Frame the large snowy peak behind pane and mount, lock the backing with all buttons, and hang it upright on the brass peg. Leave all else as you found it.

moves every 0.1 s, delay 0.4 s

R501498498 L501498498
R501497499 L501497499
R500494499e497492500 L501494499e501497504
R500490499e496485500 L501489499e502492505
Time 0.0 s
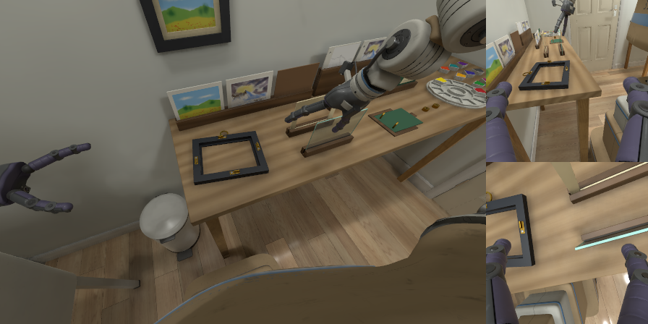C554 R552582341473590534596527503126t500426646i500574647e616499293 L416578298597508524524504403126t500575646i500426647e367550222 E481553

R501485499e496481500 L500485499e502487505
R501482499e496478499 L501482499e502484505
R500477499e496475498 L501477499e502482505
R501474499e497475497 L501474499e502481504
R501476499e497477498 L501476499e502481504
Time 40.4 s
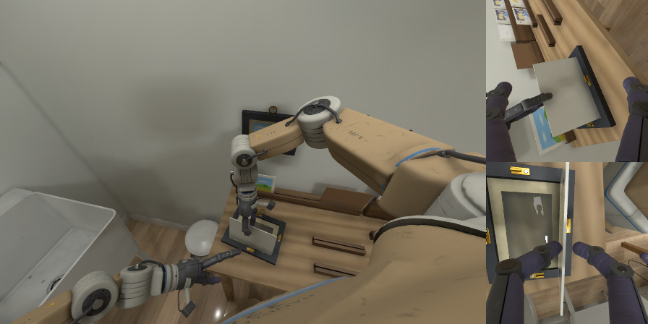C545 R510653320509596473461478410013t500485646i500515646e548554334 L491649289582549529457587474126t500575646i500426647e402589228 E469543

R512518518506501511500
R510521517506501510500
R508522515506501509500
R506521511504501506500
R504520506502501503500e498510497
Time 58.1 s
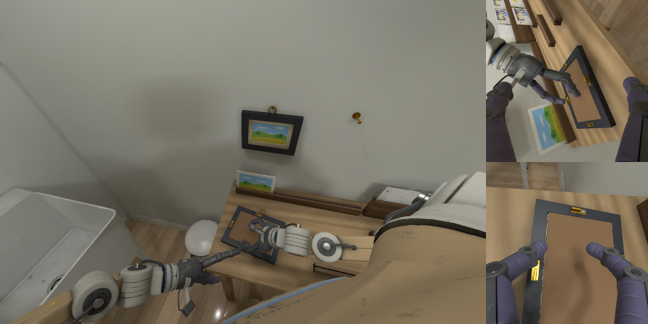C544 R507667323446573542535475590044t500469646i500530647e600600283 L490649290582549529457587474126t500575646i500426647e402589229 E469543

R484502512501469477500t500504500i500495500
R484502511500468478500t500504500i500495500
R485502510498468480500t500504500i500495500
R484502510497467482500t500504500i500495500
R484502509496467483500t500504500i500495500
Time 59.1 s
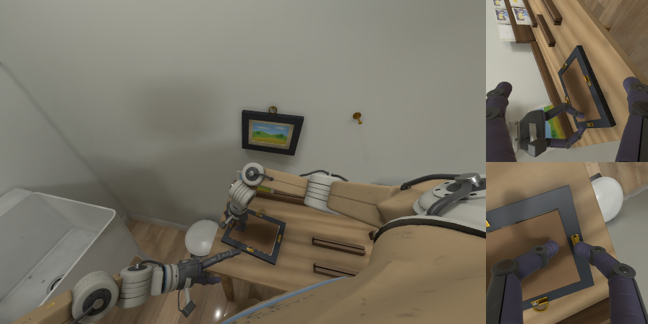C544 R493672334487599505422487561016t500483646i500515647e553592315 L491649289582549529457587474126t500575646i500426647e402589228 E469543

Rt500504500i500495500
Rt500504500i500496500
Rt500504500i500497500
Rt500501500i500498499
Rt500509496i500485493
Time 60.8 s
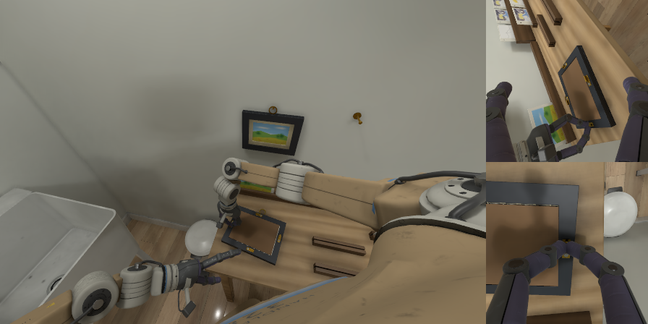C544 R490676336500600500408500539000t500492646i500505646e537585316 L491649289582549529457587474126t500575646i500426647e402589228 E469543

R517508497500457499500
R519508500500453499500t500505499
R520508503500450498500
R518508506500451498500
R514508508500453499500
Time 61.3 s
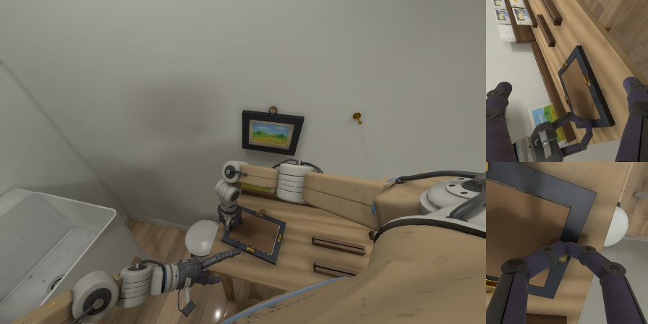C544 R491677336499600501400499504000t500492645i500504644e537585317 L491649290582549529457587475126t500575646i500426647e403589229 E469543

R512508510500456499500
R510508512500457499500
R507508510501468499500
R505508506501485499500
R504504500501498499500t500501499i500494499
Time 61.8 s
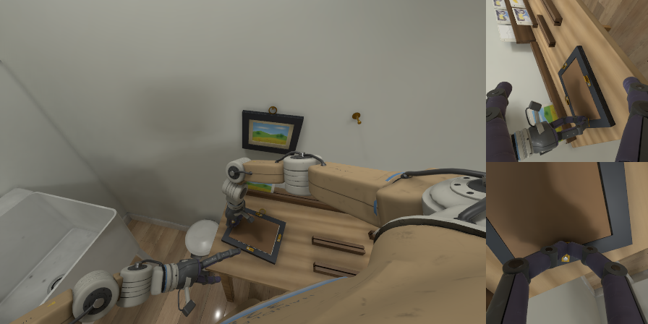C544 R496678339499600500435499424000t500494645i500506644e541582322 L490649290582549529457587475126t500575646i500426647e403589230 E469543

R503498496501506499500t500499500i500499500
R502492495500507500500t500497500i500502500
R502487495t500496500i500505500e505493506
R504486491t500503499i500494498e508494506
R509491483t500505499i500491498e513500505
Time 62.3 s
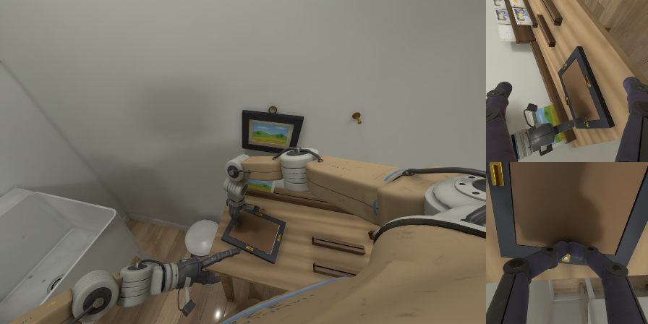C544 R497677341500600500466500406000t500494644i500506645e539579323 L490649290582549529457587475126t500575646i500426647e403589230 E469543

R516495472t500501502i500499502e522506503
R521496461t500502502i500499502
R525498456t500501500i500498500
R525500455t500516492i500476487
R520501462t500521487i500468480
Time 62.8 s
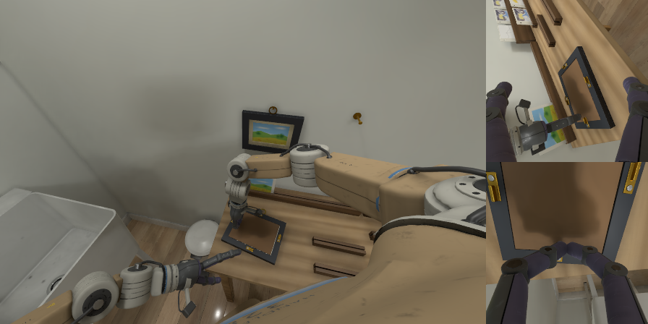C544 R500673335500600500462500408000t500493645i500506645e545578325 L491649289582549529457587474126t500575646i500426647e402589228 E469543

R514501471t500514492i500478488e507501500
R508501482t500507497i500489495e500497503
R504500493500500499500t500501499i500497498
R501499498t500501499i500497499
R500498499t500501499
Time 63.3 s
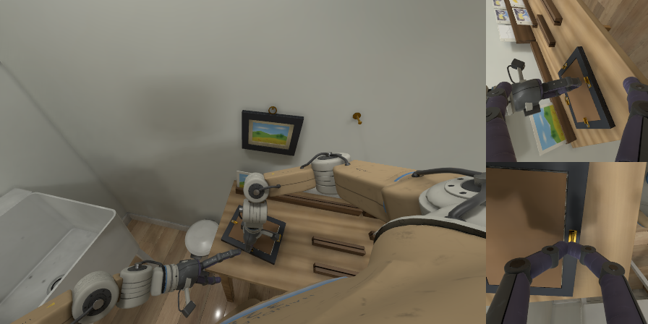C544 R511673313499600500462500408000t500495645i500505646e560584323 L490649289582549529457587475126t500575646i500426647e402589229 E469543

hold
R499502500
R498507501500501500500i500497498
R499512501500502500500
R500514500
R501510501500493500500t500502499
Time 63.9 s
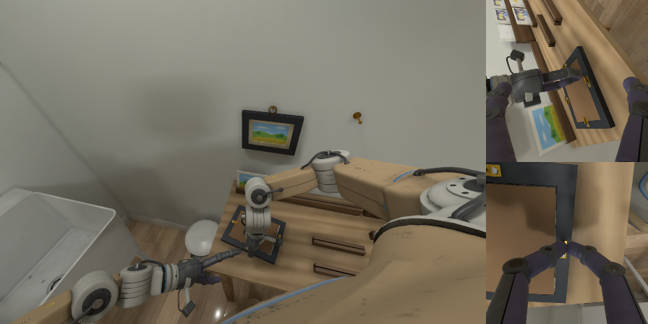C544 R513673310500600500462500408000t500492646i500506646e560583324 L490649289582549529457587474126t500575646i500426647e402589229 E469543

R502508503500481500500t500503499i500493497
R503506507500469500500t500507497i500492498
R502506512500458500500t500508497i500491498
R499505513500452500500t500509497i500489498
R496505512500450500500t500510496i500488497
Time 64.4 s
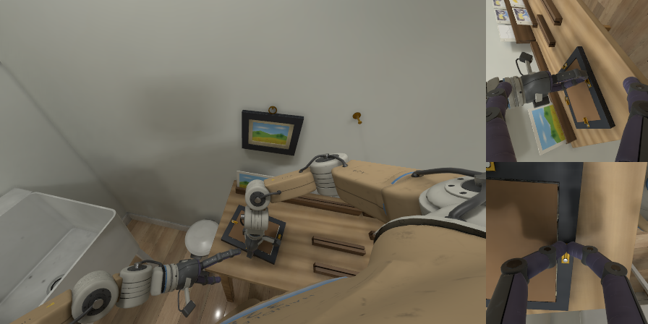C544 R512678312500600500464500407000t500491646i500506645e560584323 L490649289582549529457587475126t500575646i500426647e402589229 E469543

R493505509501451500500t500511496i500487496
R492505506501452500500t500512496i500485496
R491505504500455500500t500513495i500484495e481491502
R490505502500458500500t500514494i500482494
R491506501500467500500t500514494i500481493
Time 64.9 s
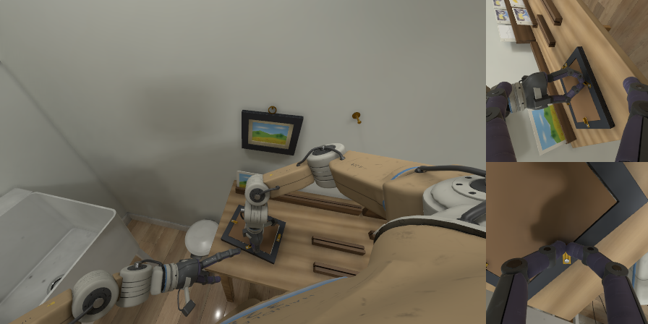C544 R512678318500600499539500408000t500491646i500506644e557579327 L490649290582549529457587474126t500575646i500426647e402589229 E469543

R493506500500485501500t500514493i500479492
R499502498501498501500t500507497i500489497
R502496497501505501500t500499500i500499500
R504491496500506500500t500498500i500502500
R503486496t500496500i500504500
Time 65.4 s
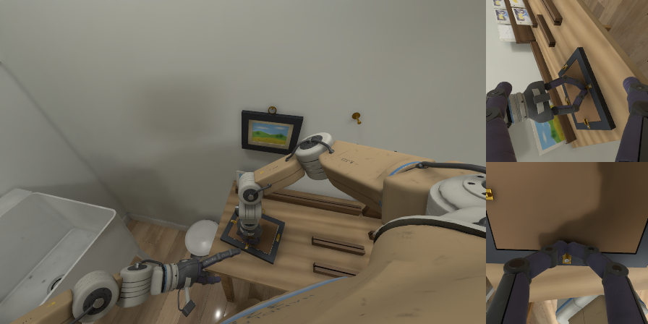C544 R508678320501600500593499463000t500493646i500507644e549574329 L490649290582549529457587475126t500575646i500426647e402589229 E469543

R503487497500505500500t500506497i500495498
R505492499500511500500t500508497i500492498
R508496501500520500500t500504501i500499502
R511498501500530500500t500502501i500499502
R514498501500539500500i500497501
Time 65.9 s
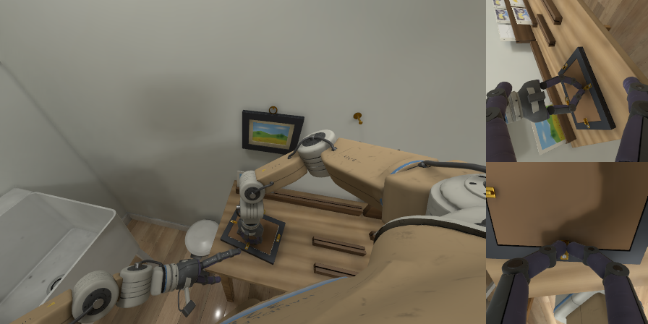C545 R509675319500600500592500460001t500491646i500508645e552572329 L491649289582549529457587474126t500575646i500426647e402589228 E469543

R516497502500546500500t500510495i500485493
R518498503500549500500t500516492i500478488
R519498503500551500500t500510496i500488494
R518498503501552500500t500504498i500496498
R518498503501553500500t500503498i500496498e519502497
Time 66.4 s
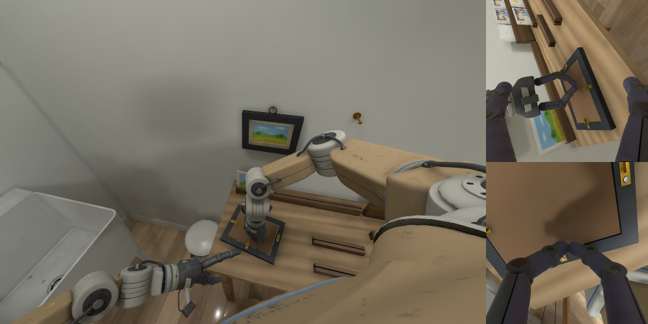C544 R514673320500600500565500424000t500494647i500508647e558573329 L491649289582549529457587474126t500575646i500426647e402589228 E469543

R518498503500551500500t500503498i500496498
R518499502500551500500t500503498
R518499502500552500500i500496498
R518499503500552500500
R518500503500552500500
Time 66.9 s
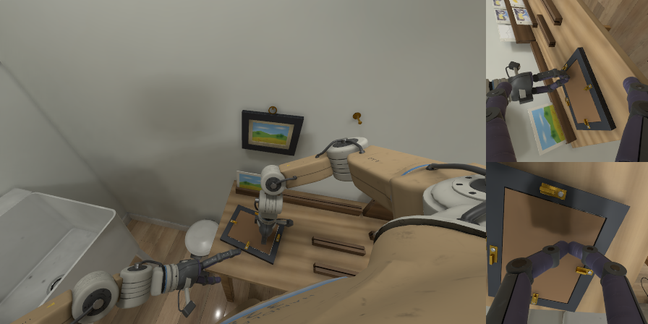C544 R524672322500600500473500404000t500495646i500507647e571575328 L490649289582549529457587474126t500575646i500426647e402589229 E469543

R518501502500551500500t500502499
R516500502500546500500
R514500502501541500500e512499496
R510500501501532500500e508498498
R507499500500522500500
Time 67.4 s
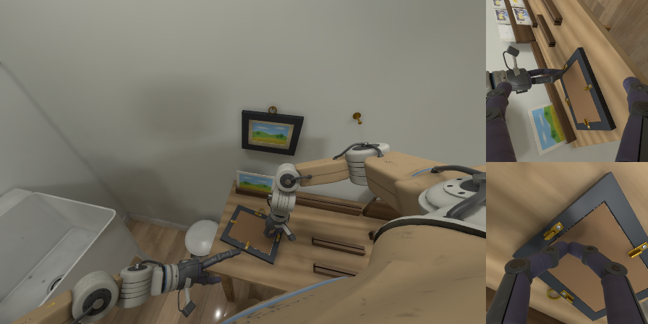C544 R534673324500600500405500469000t500494646i500507646e581577324 L490649289582549529457587474126t500575646i500426647e402589229 E469543

R504498500500513500500
Ri500497499
R500499498
hold
hold
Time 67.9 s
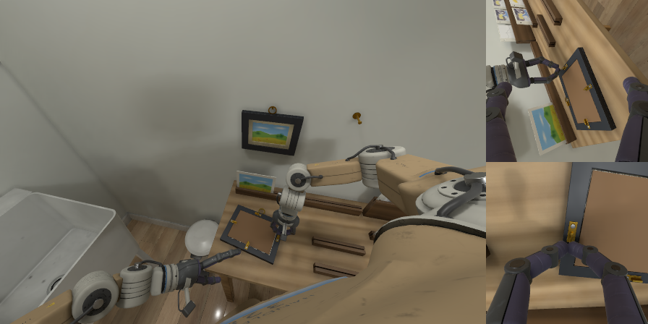C544 R540673326500600500406500535000t500494646i500507646e588577322 L490649289582549529457587474126t500575646i500426647e402589229 E469543

hold
hold
R499498499
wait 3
R498504499
R497510499500501500500
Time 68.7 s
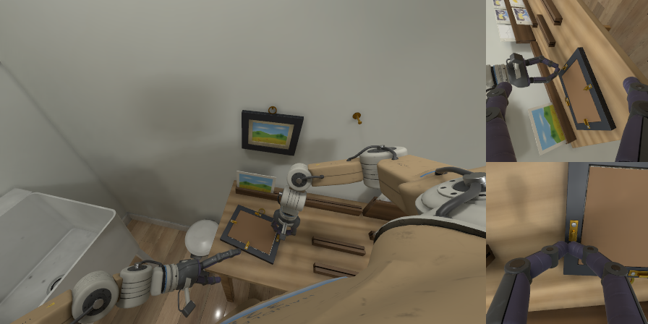C544 R541673326500600500408500540000t500494646i500507646e588577322 L490649289582549529457587474126t500575646i500426647e402589229 E469543

R498513499
R499513499500498500500i500497499
R498512499500487500500
R496510499500475499500t500507497i500498502
R492509499500463500500t500509497
R489508498500454500500i500500503
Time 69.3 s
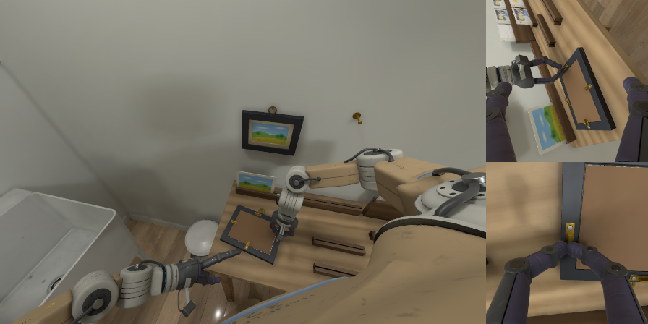C544 R540676327500600500409500540000t500493646i500505644e587579321 L490649289582549529457587474126t500575646i500426647e402589229 E469543

R488508495500450500500t500512496i500500503
R488508493500450500500t500514495i500499503
R489507490499451500500t500516494i500498502e486499505
R491507488499453501500t500517494i500497502e488498505
R494508487499456501500t500519493i500496501
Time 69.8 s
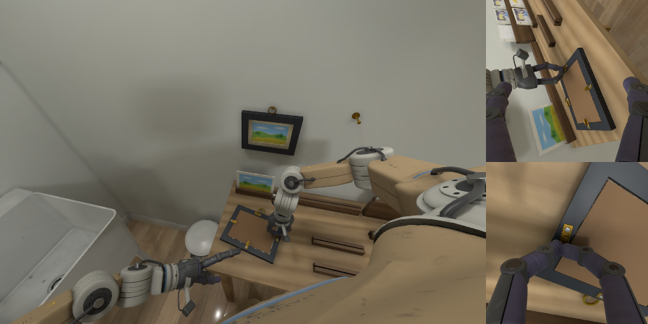C544 R536678328500600500401500488000t500487648i500499640e582579324 L490649290582549529457587475126t500575646i500426647e402589230 E469543

R495508486499461501500i500495500
R497507489499475501500t500521492i500495500
R499506493t500521491i500495500
R500501497498502500500t500516493i500500502
R502495500498506500500t500506496i500509505
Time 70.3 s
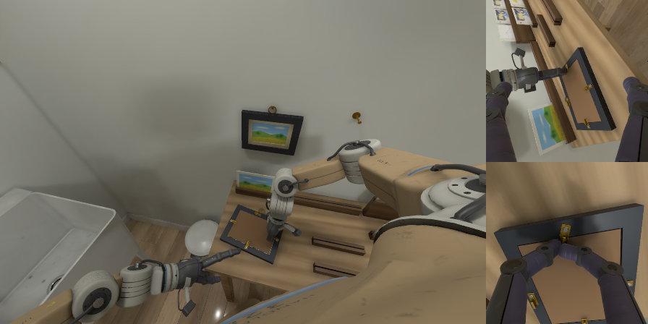C544 R532678324501600501446501416000t500486648i500497639e577576327 L490649290582549529457587474126t500575646i500426647e402589229 E469543

R502489499t500499498i500516506
R500485500500502500500t500503499i500504505
R495488508500501500500t500515494i500488495
R489494519t500528485i500467479
R482496531t500502499i500498499
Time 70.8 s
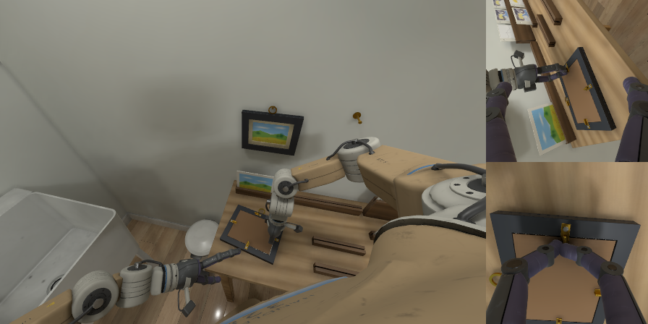C545 R532677323500600500461501408000t500489647i500500642e577575327 L490649289582549529457587474126t500575646i500426647e402589229 E469543

R478496541t500513493i500479489
R477498542t500525484i500464474
R478499540t500529480i500459467
R483499532t500523485i500467476
R488500522t500516490i500475484
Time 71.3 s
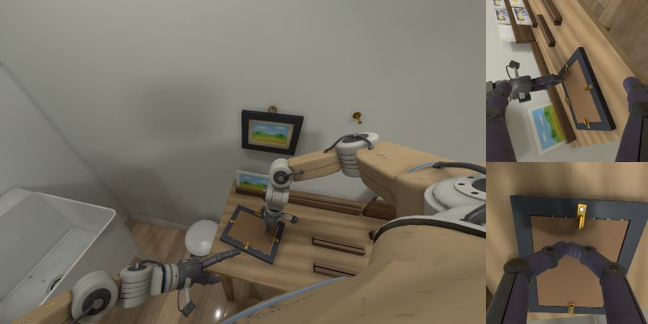C544 R528672332500600500460500408000t500494645i500505645e573572329 L490649289582549529457587474126t500575646i500426647e402589229 E469543

R494499510t500509494i500484491
Rt500503497i500493496
Rt500498500i500502500
Rt500498500
hold
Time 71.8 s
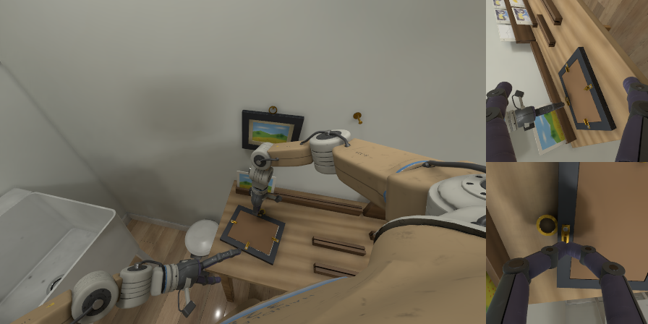C545 R518673351500600499460499408000t500494644i500504645e557572330 L491649289582549529457587474126t500575646i500426647e402589228 E469543

Rt500505497i500492496
R501499498t500519489i500474483
Rt500529480i500462468
Rt500523485i500468475
Rt500516490i500476484
Rt500510495i500484491
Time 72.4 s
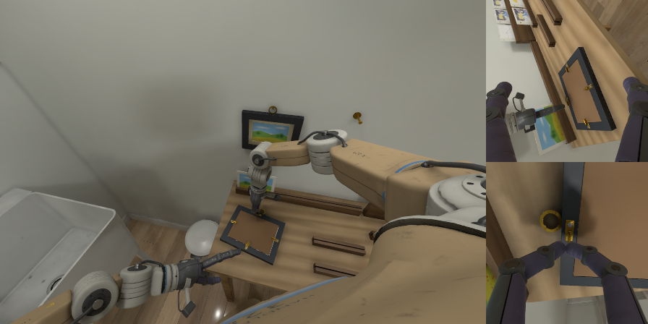C545 R517673352500600500460500408000t500491644i500505645e556572330 L491649289582549529457587474126t500575646i500426647e402589228 E469543

Rt500503498i500493496
Rt500496501i500503501
Rt500496501i500505502
Rt500497501i500504502
Rt500509496i500488494
Rt500522488i500469479
Rt500529480i500461466
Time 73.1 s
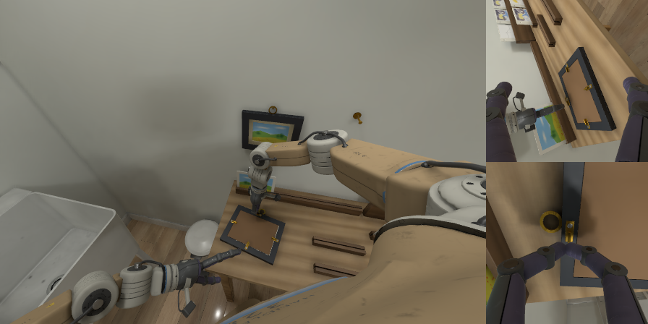C545 R518673352500600500460500408000t500491643i500505644e556572330 L491649289582549529457587474126t500575646i500426647e402589228 E469543

Rt500523485i500468474
Rt500516490i500475483
Rt500510494i500483489
Rt500503498i500492496
Rt500497501i500501501
Rt500494502i500506503
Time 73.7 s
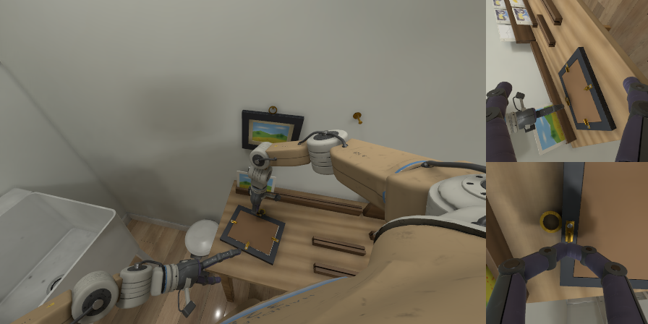C545 R518673352500600500460500408000t500493642i500504643e556572330 L491649289582549529457587474126t500575646i500426647e402589228 E469543

hold
Rt500505498i500493497
Rt500520490i500472482
Rt500531480i500459466
Rt500526483i500465470
Rt500519488i500472479
R500499498t500512492i500479486
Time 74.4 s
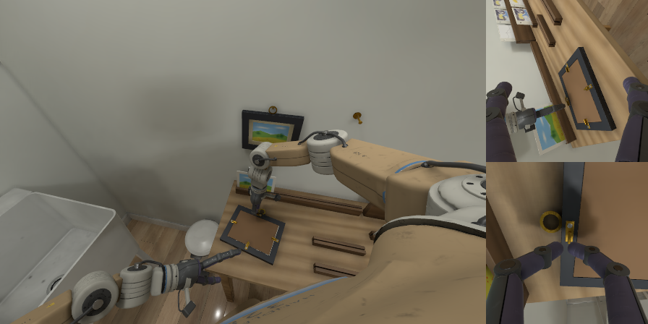C545 R518673352500600500460500408002t500489643i500508645e556572330 L491649289582549529457587474126t500575646i500426647e402589228 E469543

R500504498t500506496i500487492
R500509498500501500500t500500499i500496498
R500512498t500494502i500506503
R500512498501499500500
R499509495501489500500
